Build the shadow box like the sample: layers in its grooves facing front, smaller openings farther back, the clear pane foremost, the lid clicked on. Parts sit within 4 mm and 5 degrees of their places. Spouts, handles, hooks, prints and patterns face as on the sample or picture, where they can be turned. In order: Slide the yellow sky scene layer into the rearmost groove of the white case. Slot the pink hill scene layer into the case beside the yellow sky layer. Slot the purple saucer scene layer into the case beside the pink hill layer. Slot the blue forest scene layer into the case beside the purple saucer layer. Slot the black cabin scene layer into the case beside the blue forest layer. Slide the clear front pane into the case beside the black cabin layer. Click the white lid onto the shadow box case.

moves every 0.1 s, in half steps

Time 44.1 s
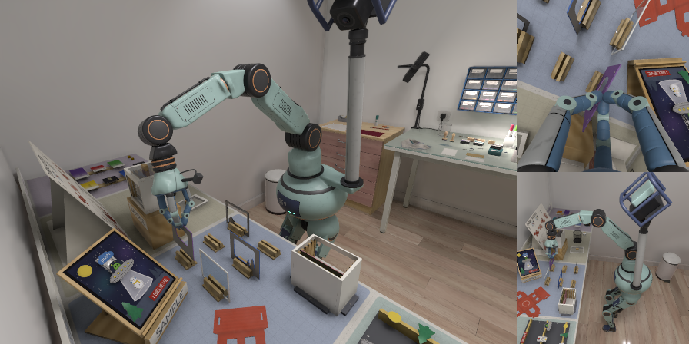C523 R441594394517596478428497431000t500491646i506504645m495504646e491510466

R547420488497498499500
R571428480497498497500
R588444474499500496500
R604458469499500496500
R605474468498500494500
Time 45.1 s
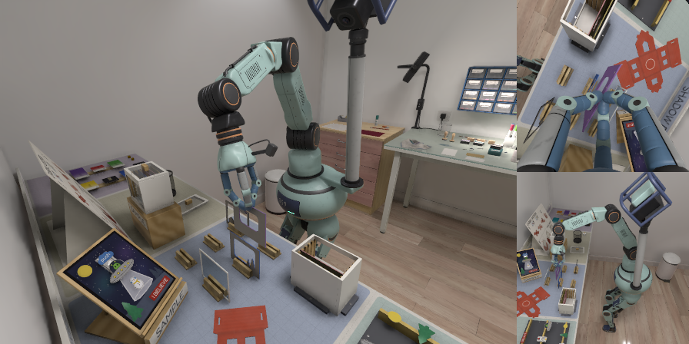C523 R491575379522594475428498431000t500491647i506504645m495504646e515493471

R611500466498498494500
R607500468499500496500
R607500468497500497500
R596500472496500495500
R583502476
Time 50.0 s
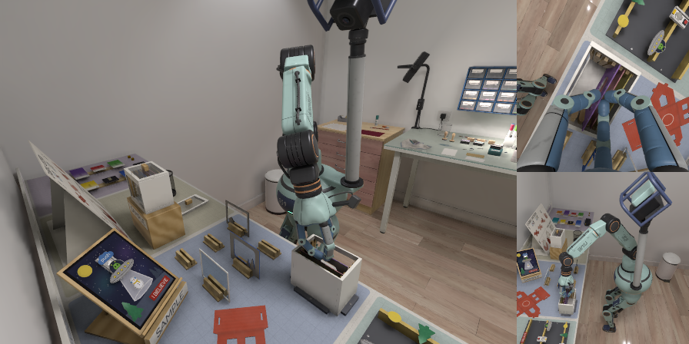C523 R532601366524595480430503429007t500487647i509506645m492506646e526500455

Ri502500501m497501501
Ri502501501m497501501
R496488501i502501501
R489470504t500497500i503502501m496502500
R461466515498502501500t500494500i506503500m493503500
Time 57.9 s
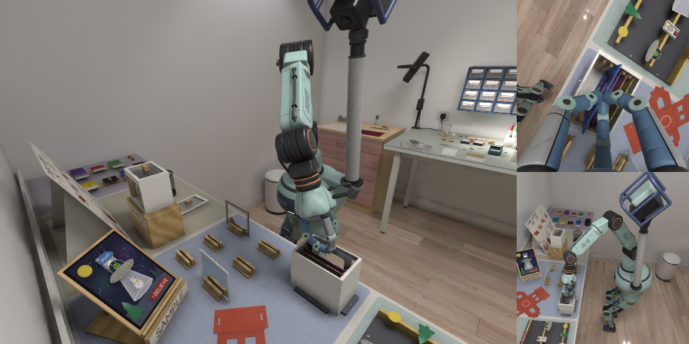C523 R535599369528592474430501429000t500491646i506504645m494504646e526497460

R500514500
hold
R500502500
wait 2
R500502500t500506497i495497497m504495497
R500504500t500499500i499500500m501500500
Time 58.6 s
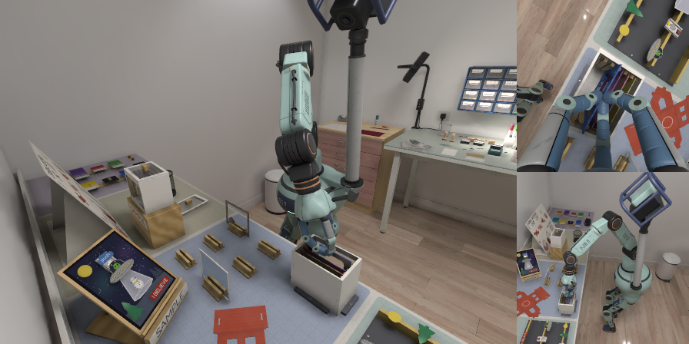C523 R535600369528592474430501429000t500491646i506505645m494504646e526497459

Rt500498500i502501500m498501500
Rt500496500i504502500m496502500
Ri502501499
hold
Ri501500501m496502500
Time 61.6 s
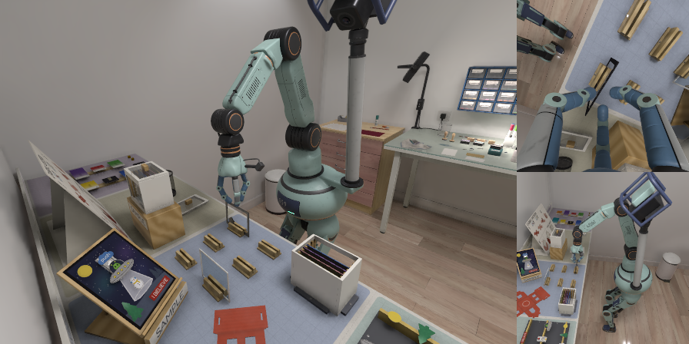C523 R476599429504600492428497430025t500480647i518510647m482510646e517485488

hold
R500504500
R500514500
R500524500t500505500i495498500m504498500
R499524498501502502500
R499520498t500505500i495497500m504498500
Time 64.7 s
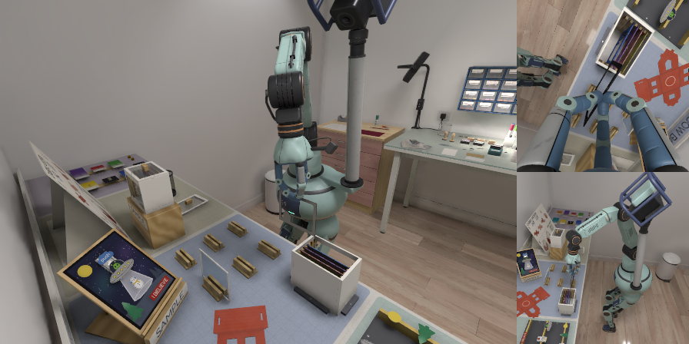C523 R521574386511599488428499431000t500491647i505504646m494504646e528487476

R572502433
R559504444497500497500
R543506458
R528506471
R516504484
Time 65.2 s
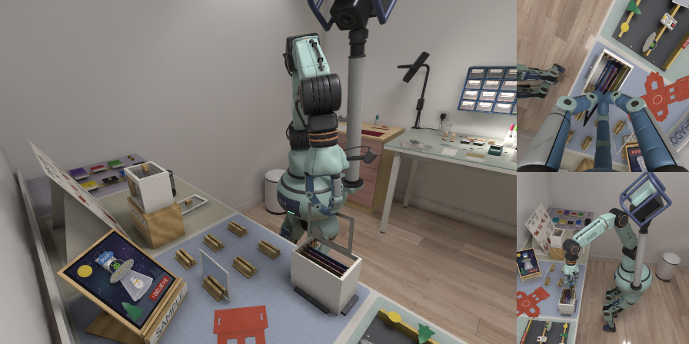C523 R536575373512598486427500431000t500491647i505504646m494504646e531492465

R506504494499500498500
hold
hold
hold
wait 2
R500508500497498497500
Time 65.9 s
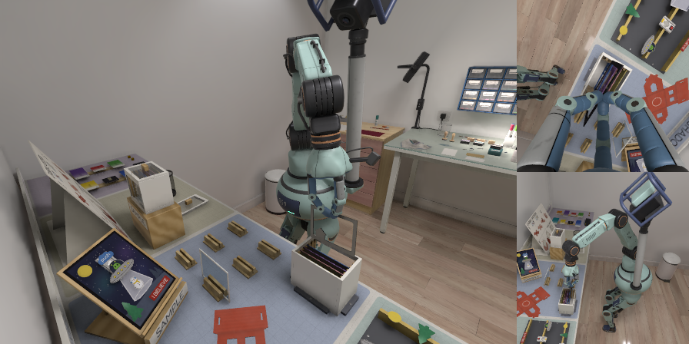C523 R536576372513598486427500431000t500491647i505504646m494504646e531493465

R500514500496496493500
R498516501496496495500
R498516501
R497512503
R496508506
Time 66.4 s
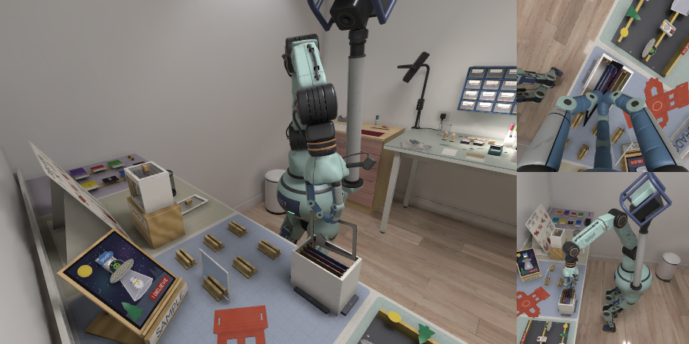C523 R536580372517597484429501429000t500491647i505504646m494504646e530493465

R494504506
R495504504
R502508499505500502500
R506514494508500506500
R509520489507500508500
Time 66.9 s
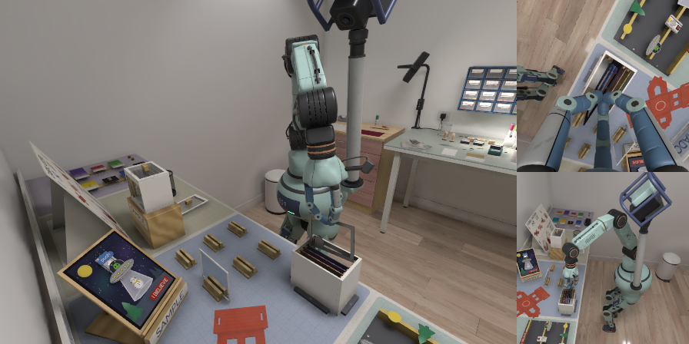C523 R536582372515598487429501430000t500491647i505504646m494504646e531494463

R509524490508500510500
R506514494
R504506499503500501500
hold
hold
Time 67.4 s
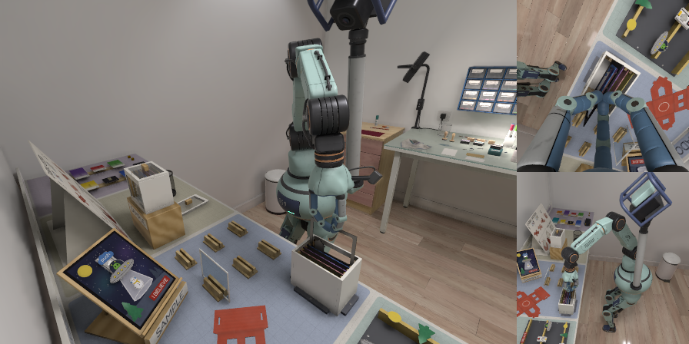C523 R537585371511599491429501430000t500491647i505504646m494504646e532496460

R501514497501500502500
R503532497503500503500
R503546497
R499550498
R498544501
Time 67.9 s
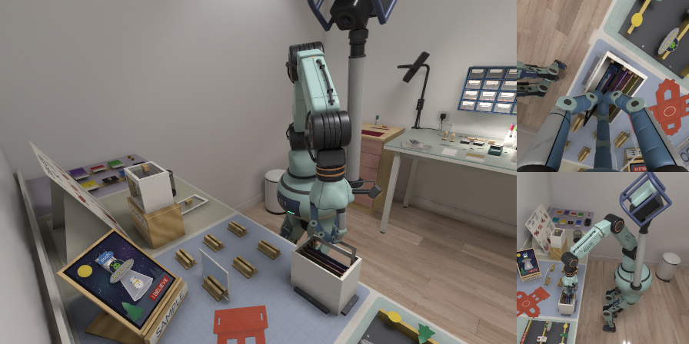C523 R537594371509599492429501430000t500491647i505504646m494504646e532499456

R501532502
R500520500
R500514500
R500508500
hold
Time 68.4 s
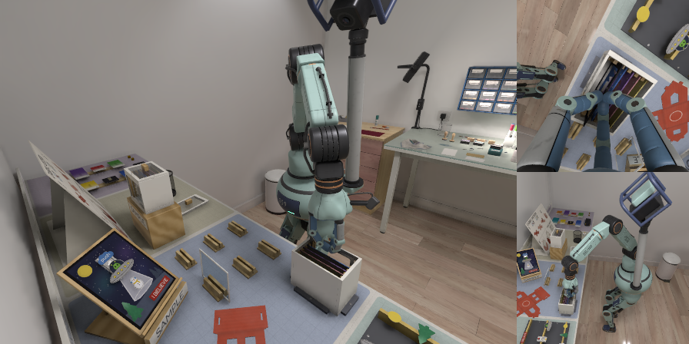C523 R537599371509599492429501430000t500491647i505504646m494504646e532500454

hold
R500502500t500509496i490493494m510494494
Rt500503499i497498498m503498498
R500502500t500499500i501501500m499501500
Rt500497500i503501500m497501500
Rt500495500i504502500m496502500
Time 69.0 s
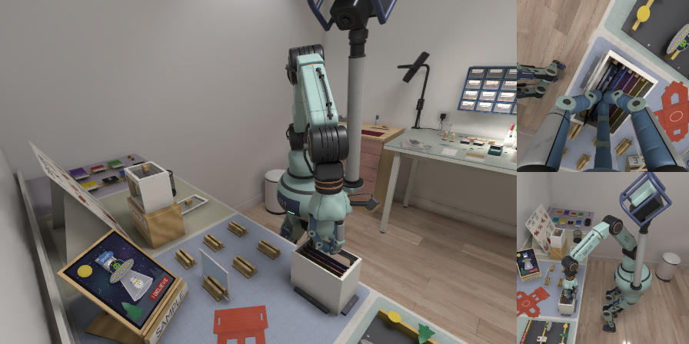C523 R537600371509599492429501430004t500489647i507506647m492506646e532500454

Rt500495499i505502500
Rt500497499i505502500m497501500
Rt500499500i503501500
Rt500501500i502500500
hold
hold
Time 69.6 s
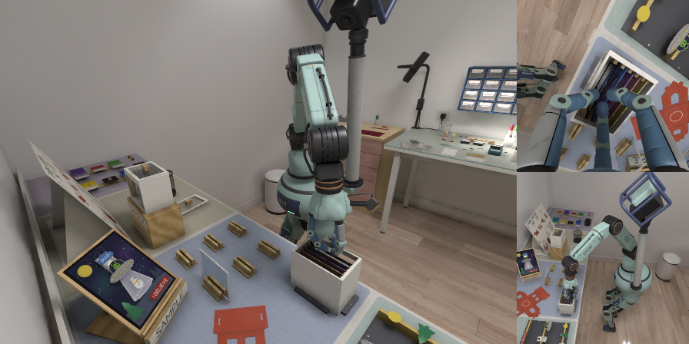C523 R537600371509599492429501430013t500485646i512507647m488507646e532500454

R496484499
R485470499497500499500t500494500i505503500m494503500
R453466499495500498500
R419474498494500496500
R396488498493500492500
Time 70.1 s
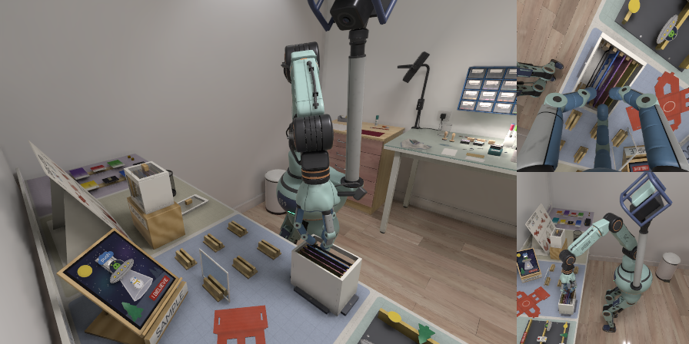C523 R528594370511599489429500430023t500480646i517510647m483510646e528499457

R384498495490502491500
R382504496489502491500
R380506496487502492500
R380506496487500492500
R380506496489500491500
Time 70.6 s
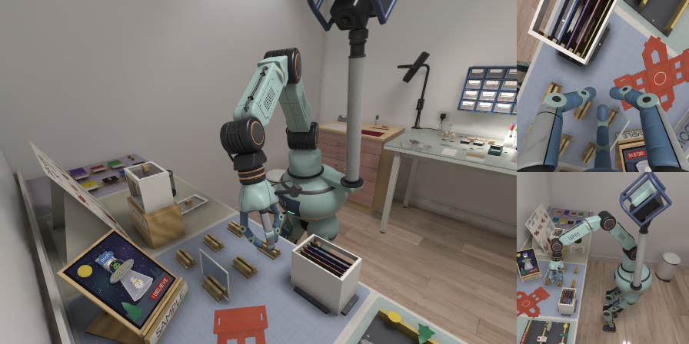C523 R496594369520596479428500430025t500480646i518510647m482510646e514502458

R385508497489502491500
R391510495489502493500
R408514496492500494500
R427518497492500496500
R451520500
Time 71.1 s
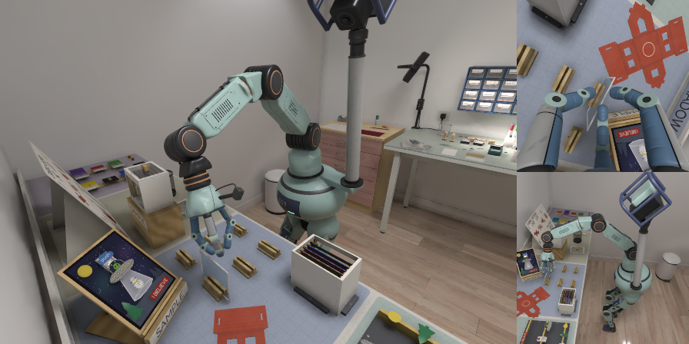C523 R469597368527592471428499431025t500480646i518510647m482510646e499513455

R475520500497500499500
R489514499
R497506499
hold
hold
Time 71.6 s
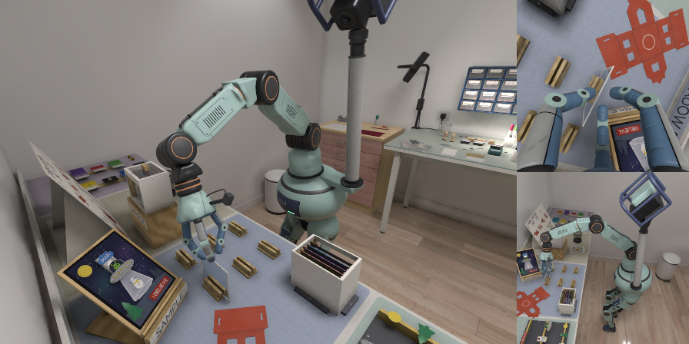C523 R466600368527591469428498431025t500480646i518510647m482510646e497516455

hold
R500512500
R500524500501502502500t500505500i496497500m504498500
R500528500
R500524500t500505500i496497500
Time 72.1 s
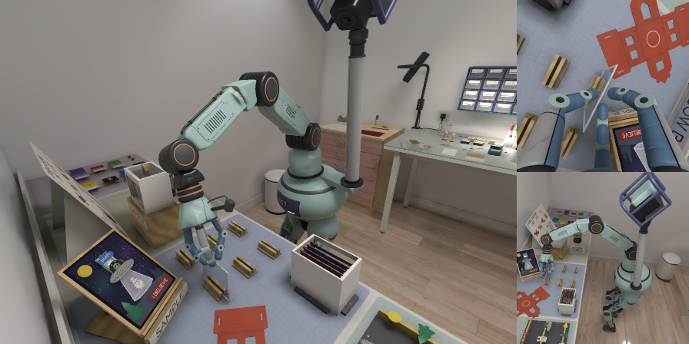C523 R466605368526592470427498431017t500484646i514508647m485508646e496517454

Rt500505500i495498500m504498500
Rt500505500i495498500m504498500
R500500500t500505500i495498500m504498500
Rt500505500i495497500m504498500
Rt500505500i495497500m504498500
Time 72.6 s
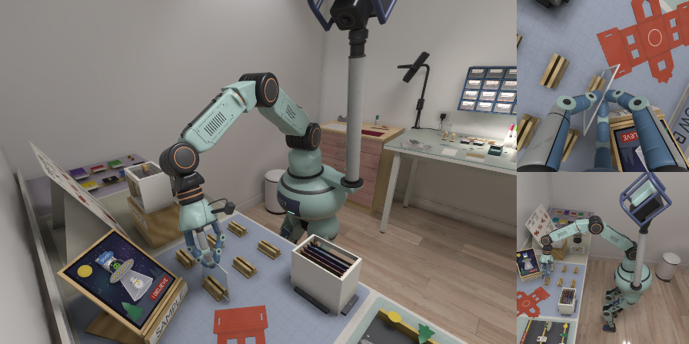C523 R466606368526592469427498431005t500490647i508506647m490506647e496517454

Rt500499500i500499499m504497500
Rm505497500
Rm505496499
R500498500t500505498i495497498m503497497
R500484500t500510496i490494495m507495494
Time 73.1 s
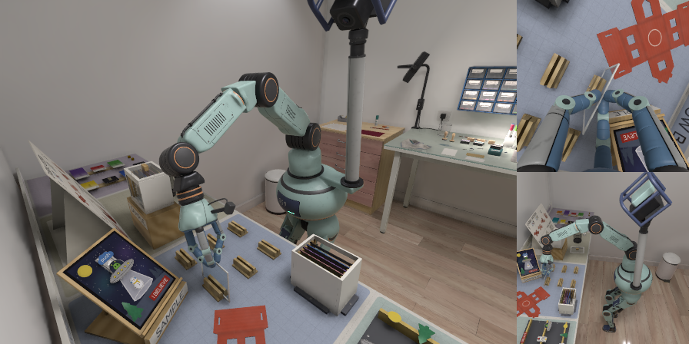C523 R466605368526592470427498431002t500490647i507505646m494504647e496517454

R500466500t500513494i485492492m512493491
R504444501t500512494i486491492m513492491
R511428502m512492492
R529420505499500498500
R549424507499500496500
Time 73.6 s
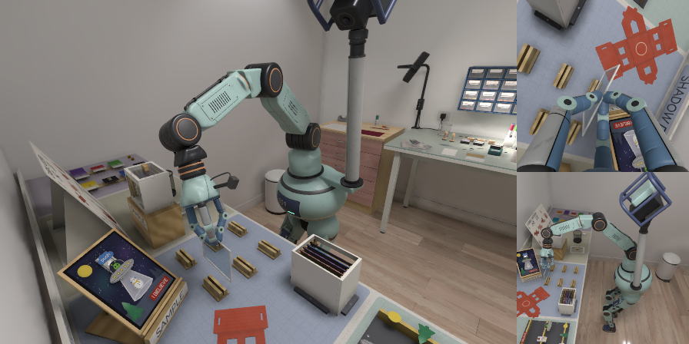C523 R470588368527591469427498431000t500491647i505504646m494504646e500511457

R572432507496500495500t500512494i488492491
R592444509
R607460510499498496500
R613474510498498494500
R618486511498500494500
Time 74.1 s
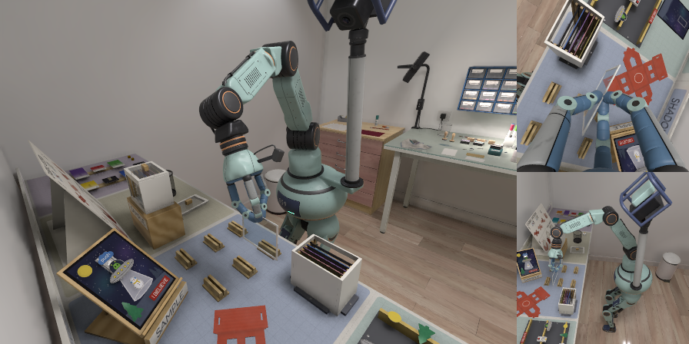C523 R497576371530589467428499431000t500491647i505504646m494504646e513497466

R618494512496500495500
R622498511496500495500
R618498511498500494500
R604500509498498494500
R592502509
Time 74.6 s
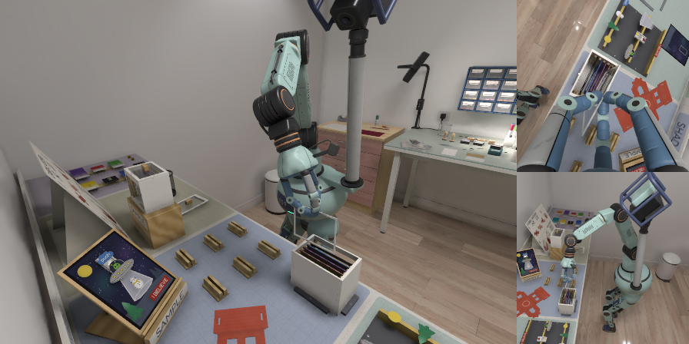C523 R529576374533587464428499431000t500491647i505504646m494504646e524489474

R572502507499500496500
R551504506
R528504503
R513504500
hold
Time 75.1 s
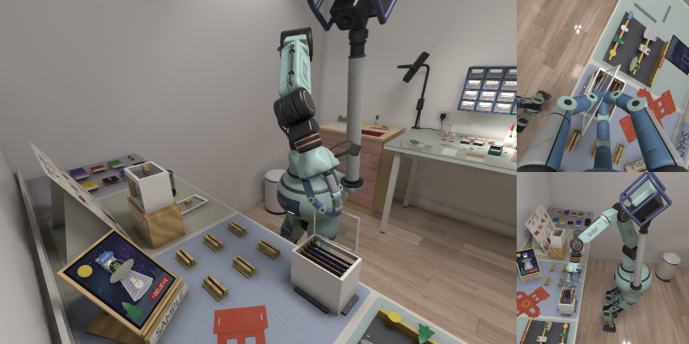C523 R539577374534587464427500431000t500491647i505504646m494504646e528487476

R500502500
hold
hold
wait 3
R502506499501496496500
R502512499500492494500
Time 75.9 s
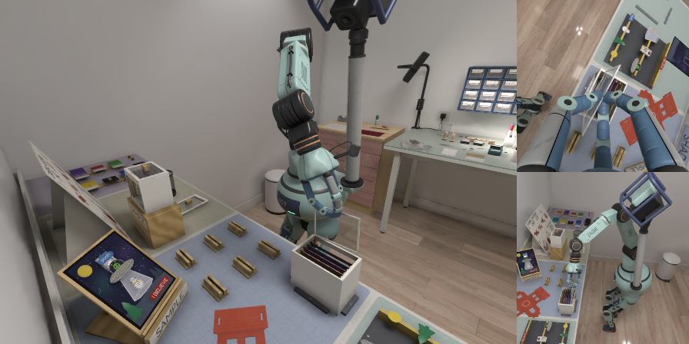C523 R539578375537586465429502430000t500491647i505504646m494504646e528488475

R499514498
R500514500499498498500
R497512503
R494508506
R494506506
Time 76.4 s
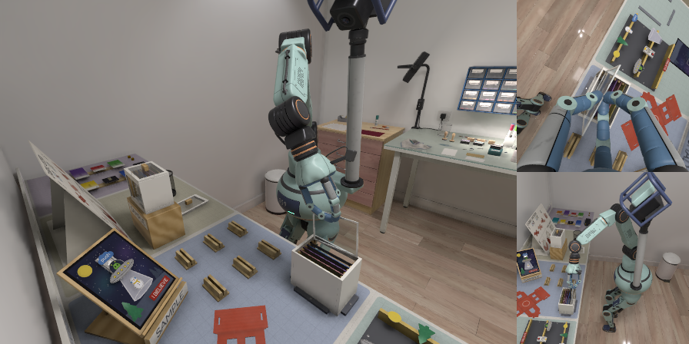C523 R538581375539585465430502428000t500491647i505504646m494504646e527488474

R495506504
R500508500504500505500
R506512494507500508500
R509518490509500508500
R509524490509500508500
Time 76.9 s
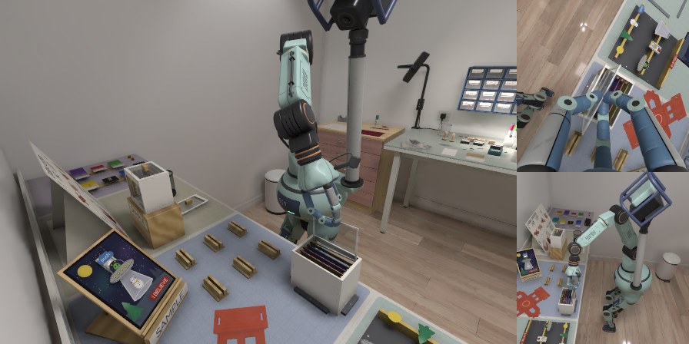C523 R539584374534589470430503429000t500491647i505504646m494504646e527490471

R508530493506500506500
R505536496504500505500
R501542497
R500544500
R500538500
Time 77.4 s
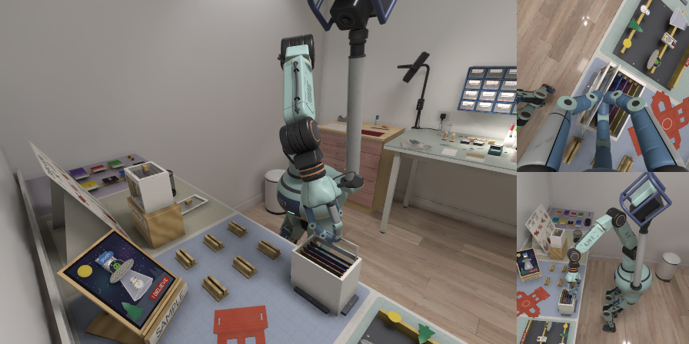C523 R540595374532591472430502428000t500491647i505504646m494504646e527493466

R500528500
R500518500
R500514500
hold
hold
